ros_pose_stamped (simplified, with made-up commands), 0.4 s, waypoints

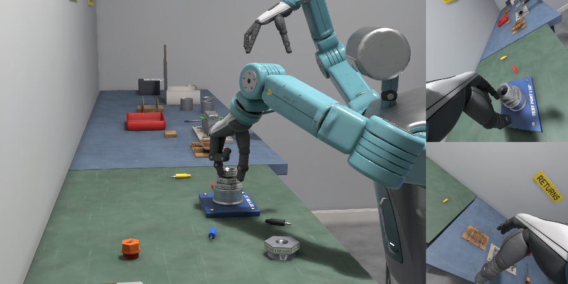R 453 -359 308, 0 0 -100, 100 0 0, 96, tips 15 -12 123, 21 106 124, 4 106 125. L 554 219 87, 0 0 -100, -71 71 0, 28, tips 15 -15 124, 14 -71 125, 7 -44 74. Base. Camera 532 1424 397, 4 -98 -20, -100 -5 0
right_pose: {position: {x: 0.4528, y: -0.3591, z: 0.3076}, orientation: {x: 0.707, y: 0.707, z: 0.000, w: 0.000}}
right_gripper: {position: 0.0960}
right_thumb: {thumb_x: 0.0151, thumb_y: -0.0120, thumb_z: 0.1231}
right_index: {index_x: 0.0212, index_y: 0.1056, index_z: 0.1243}
right_middle: {middle_x: 0.0041, middle_y: 0.1063, middle_z: 0.1253}
left_pose: {position: {x: 0.5541, y: 0.2192, z: 0.0873}, orientation: {x: -0.384, y: 0.923, z: 0.000, w: 0.000}}
left_gripper: {position: 0.0276}
left_thumb: {thumb_x: 0.0154, thumb_y: -0.0145, thumb_z: 0.1244}
left_index: {index_x: 0.0143, index_y: -0.0706, index_z: 0.1249}
left_middle: {middle_x: 0.0067, middle_y: -0.0437, middle_z: 0.0737}
base: {forward: 0.0000, left: 0.0000, turn_left: 0.000}

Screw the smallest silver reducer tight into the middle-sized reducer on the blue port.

right_pose: {position: {x: 0.4524, y: -0.3600, z: 0.3074}, orientation: {x: 0.707, y: 0.707, z: 0.000, w: 0.000}}
right_thumb: {thumb_x: 0.0150, thumb_y: -0.0120, thumb_z: 0.1231}
left_pose: {position: {x: 0.5440, y: 0.1873, z: 0.0861}, orientation: {x: -0.382, y: 0.924, z: 0.000, w: 0.000}}
left_gripper: {position: 0.0331}
left_thumb: {thumb_x: 0.0155, thumb_y: -0.0138, thumb_z: 0.1244}
left_index: {index_x: 0.0143, index_y: -0.0818, index_z: 0.1252}
left_middle: {middle_x: 0.0067, middle_y: -0.0437, middle_z: 0.0738}
base: {forward: 0.0001, left: -0.0003, turn_left: -0.001}
